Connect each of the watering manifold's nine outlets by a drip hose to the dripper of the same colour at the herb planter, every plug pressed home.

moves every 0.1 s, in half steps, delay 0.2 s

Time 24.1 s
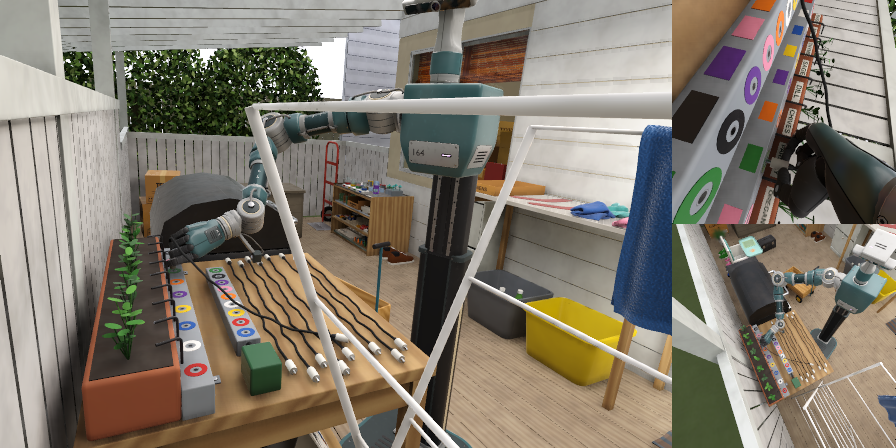C514 R407583478411545499497492400002t517535606i520558608m506545562r490543556l478542551e455510568

R505510505t503515492i501486492
R503510505t503516491i502485491
Rt504518490i503483490
Rt504518489i502482488
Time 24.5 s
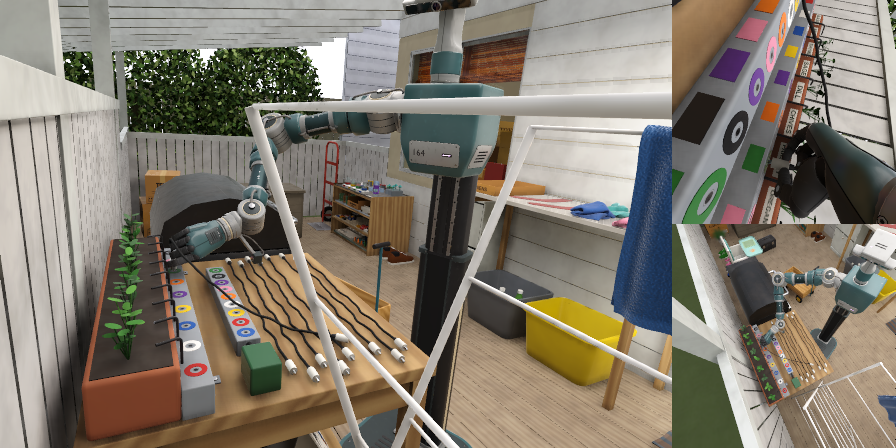C514 R408583479411545499497492400001t516536606i520558608m506545562r490543556l478542551e456511568

R503506503500500500500
hold
hold
R502510501489502499500
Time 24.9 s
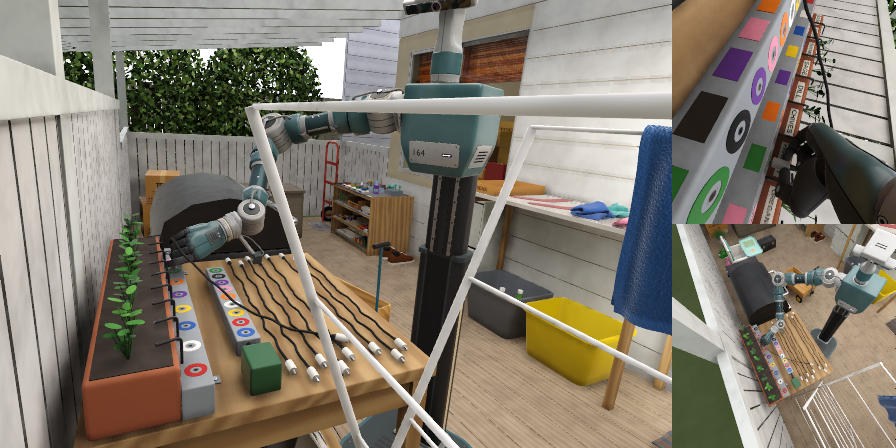C514 R407584479411545499497492400001t515536606i519558608m506545562r490543556l478542551e456511568

R503516503481504499500t506525483i506476482m500500501
R505520505477504500500t507528479i506474478
R506524507480504501500t508529479i507473478
R507524502484504500500e502516491
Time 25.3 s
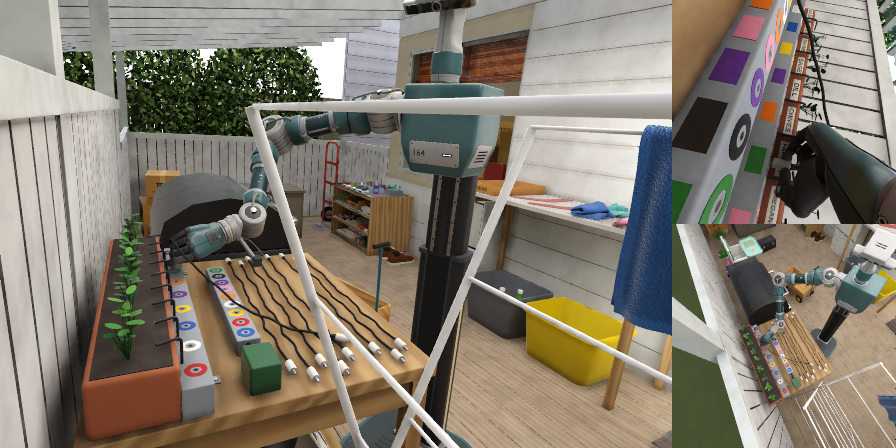C514 R407584479410544496495480402000t514536606i518558608m506545563r490543556l478542551e456513569

R510524499487502499500t508528479m500500499
R507524496489502499500
R503522495489502499500
R502522499491502498500
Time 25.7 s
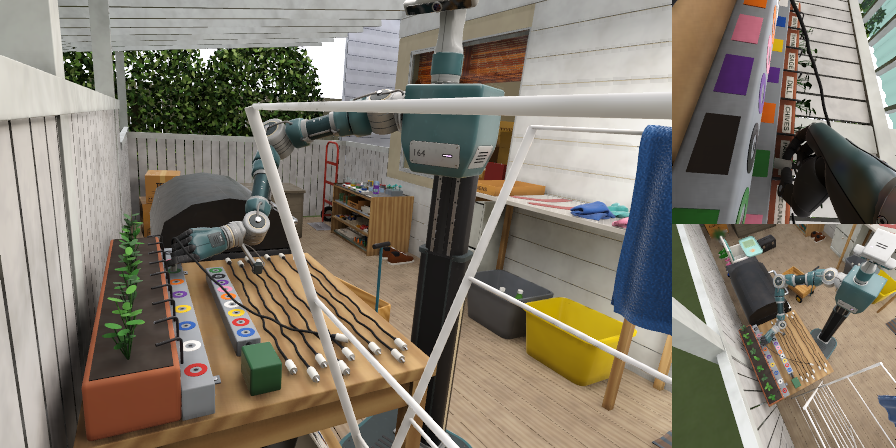C514 R408586479410543493493469405000t512538605i518559608m506545563r490543556l478542551e457516567

R501522504491502498500
R503524503490502501500
R505526503492500500500
R505526503496500499500
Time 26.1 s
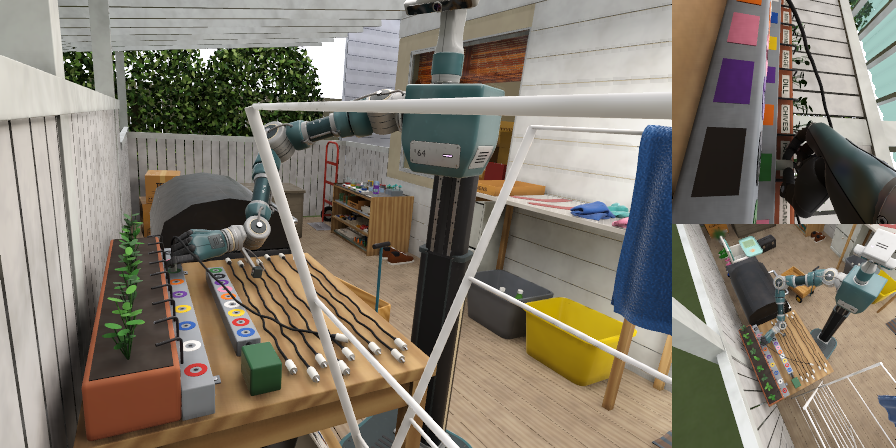C514 R407586479410542491491461408000t510539605i518559608m506545562r490543556l478542551e457518567

hold
hold
R502508501512496497500i507471477
R500496500522494496500t513521486i506476483m500499502r500499502l500499501
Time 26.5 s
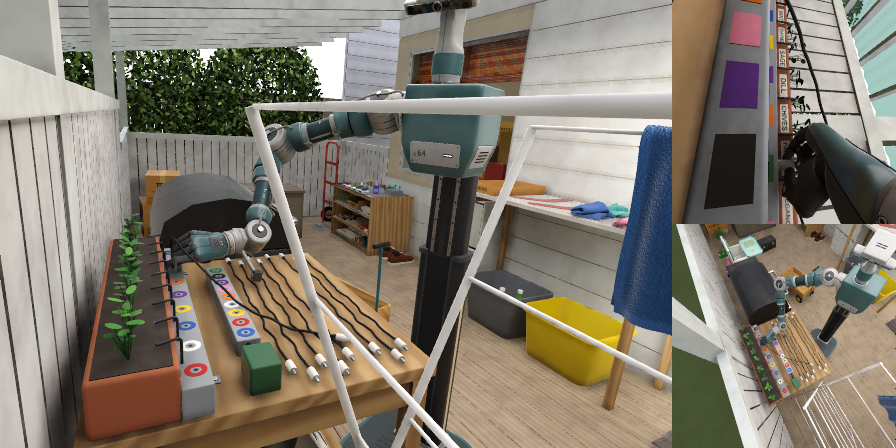C514 R407587479409541490491458410000t508540604i518559608m506545562r490543556l478542551e457519566

R499492498527494499500t509508496i502489493m500498507r500497503l501499504
R502494499529494501500t506494501i499503499m500500508r500498506l500499505
R508494500527494499500t506491502i499506500m500500510r500499505l501498507
R518492499523496500500t507490503i499507501m500498504r500500505
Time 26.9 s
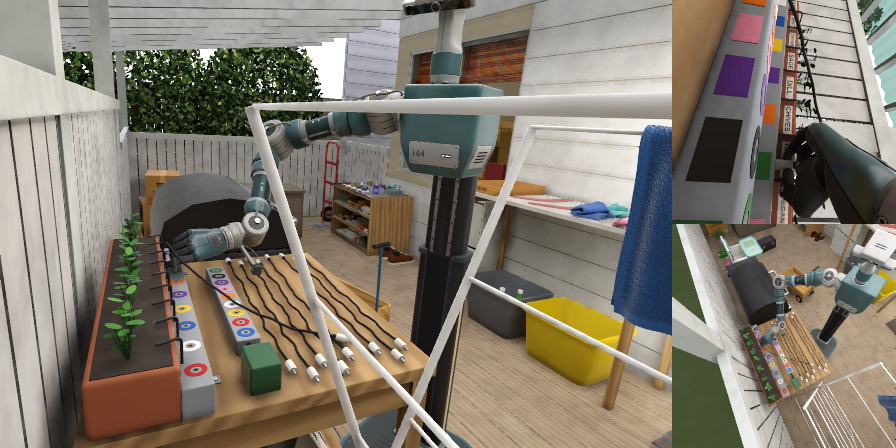C514 R407586479410544494494475403000t512537605i518559607m507544568r490540559l478541554e456515568

R536482497515498500500t504493501i499505501m500499504
R552470495506498498500t502498500i500501500r500500502
R556442494500500492500t499501499r500500502l500500501
R554418494499500482500r500500502e499452529
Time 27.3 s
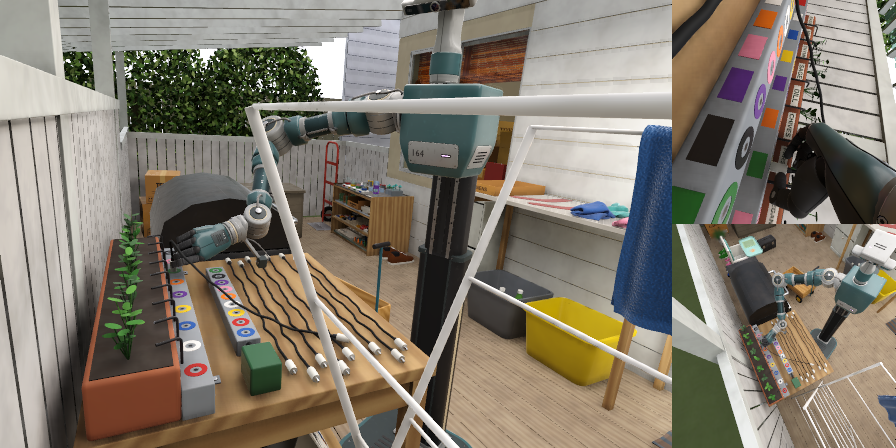C514 R414583478411545497496486401012t518528607i517566608m507543574r490540564l479539559e456512570

R551412489499500471500
R554422484497500466500
R559444474497500464500
R566464468499502463500
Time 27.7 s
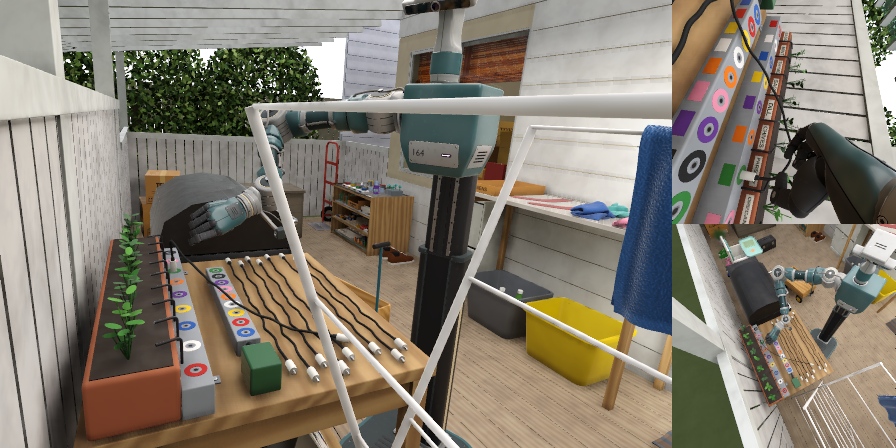C514 R425567476421561496494486401010t517529606i518565608m507543574r490540566l478539560e456502576

R569482463499502463500
R567492464499500463500
R565500464499500463500
R563502465497502464500
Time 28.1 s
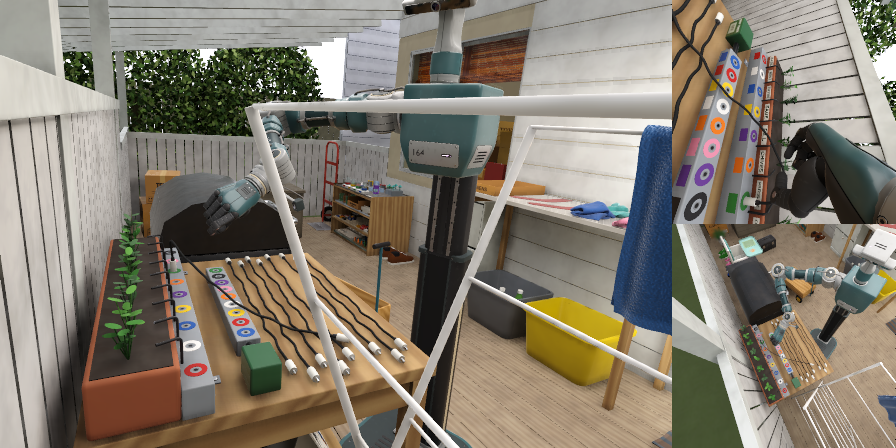C514 R439563469439579496489487401010t517529606i518565608m507543574r490540566l478539560e455500572

R563504465497502464500e490494470
R561506465498500461500
R559506466498500461500
R559508466497500464500
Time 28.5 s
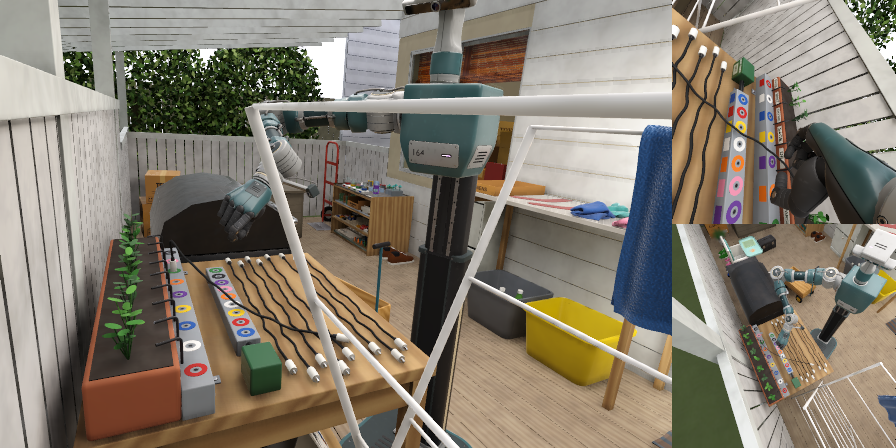C514 R453564462463593495485489402010t517529606i518565608m507543574r490540566l478539560e453500565

R560510468497502464500
R562514467499500463500
R559516466499500463500
R559520466499500463500
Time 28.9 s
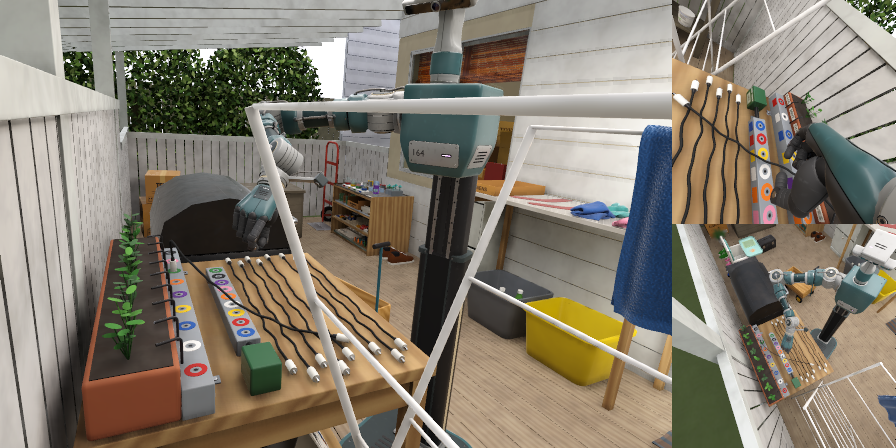C514 R466567454490599493482491402010t517529606i518565608m507543574r490540566l478539560e452502559

R562526467497502464500
R562532467497502464500e501522465
R562538467497500464500e502524462
R563544465497500464500e504530462
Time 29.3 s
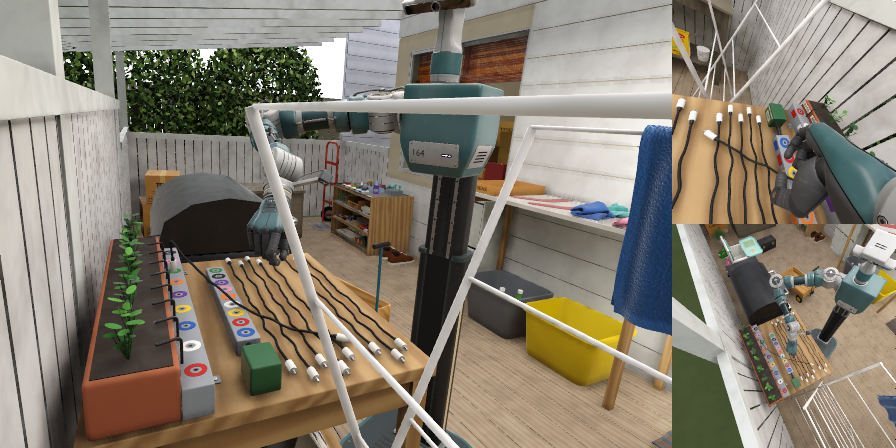C514 R479572447516598492480495402010t517529606i518565608m507543574r490540566l478539560e451506552

R565554464499502463500
R565560462497502466500
R565560464497500474500
R560556470497500482500
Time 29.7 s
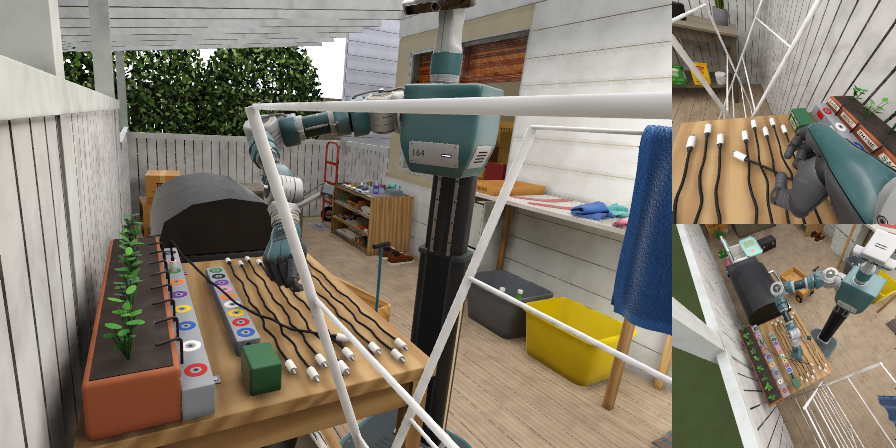C514 R493583439542590490479499402010t517529606i518565608m507543574r490540566l478539560e453514542

R549546475
R537534482
R522516490500500500500
hold
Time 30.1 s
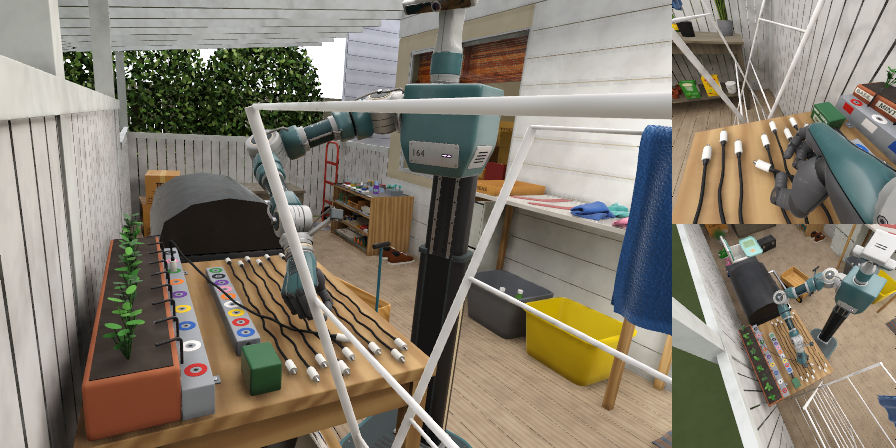C514 R504593433549586489479500402010t517529606i518565608m507543574r490540566l478539560e457523535

R502500499
hold
R504500499
R512508499501502502500
R520520499501504502500
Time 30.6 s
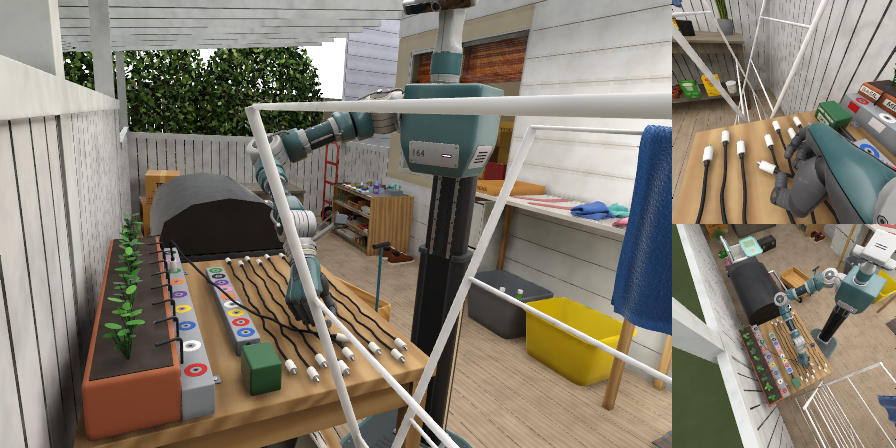C514 R504594433549586490479500402010t517529606i518565608m507543574r490540566l478539560e458524534

R526534497501508502500
R524542496499508504500
R518538497499506504500
R508528500501504504500
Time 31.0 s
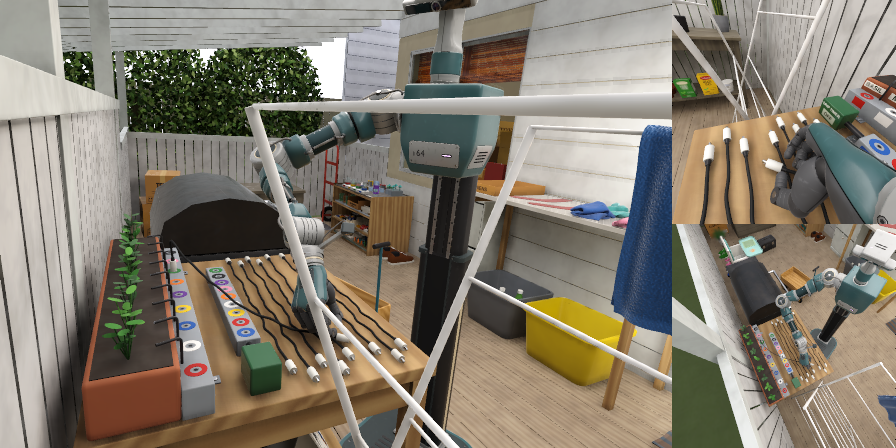C514 R509600432547587488475500403010t517529606i518565608m507543574r490540566l478539560e462532534

R505516503
Ri499501502
Ri499501503r500500501
Rl501500500
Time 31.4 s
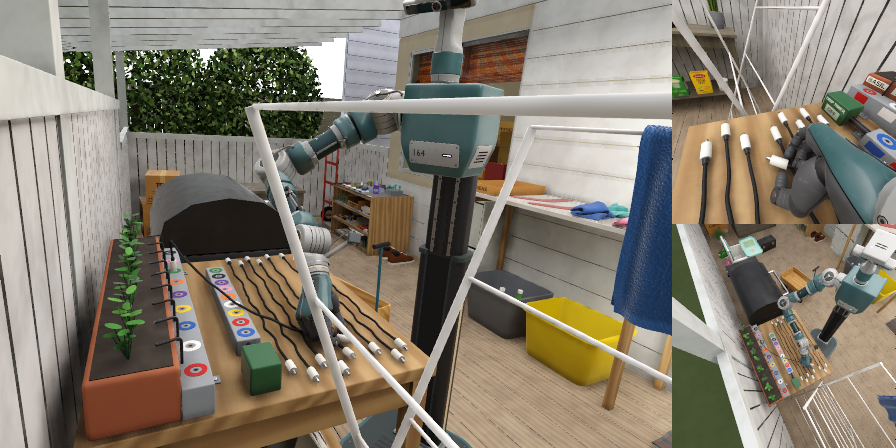C514 R509603431546588486473499404010t517529606i518564606m507543574r490540565l478539560e463535534

Rt500502500i499501503
Rt501505500i500497502
hold
Rt500504500i499502502
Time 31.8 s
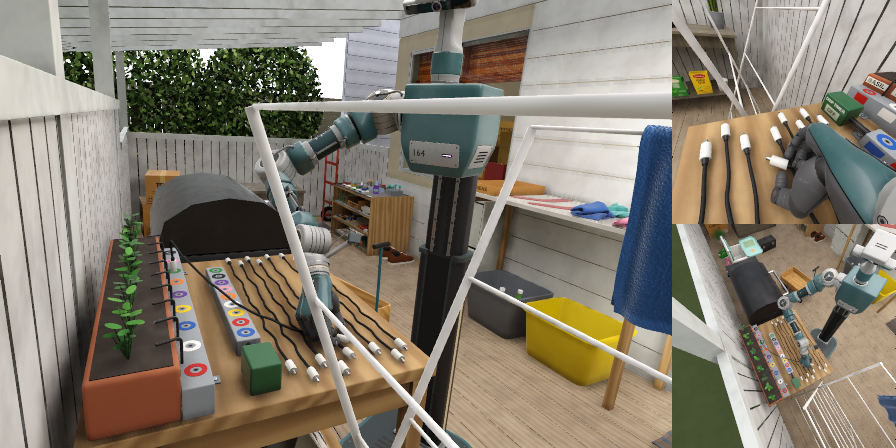C514 R509603431545588486473499404007t517531607i518563606m507543574r490540565l479539560e463535534

hold
Rt500502500
Rt500502500
Rt500502500
